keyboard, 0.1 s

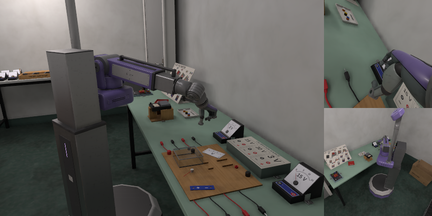R 212 501 1265, 1 100 1, 66 -2 75, 29, tips 16 14 107, 16 81 108, 6 36 87, -9 32 78, -19 32 70. Base. Camera 606, -1 31 95, 100 4 0

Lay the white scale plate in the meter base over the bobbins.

> d2 f10 s26 e1 x1
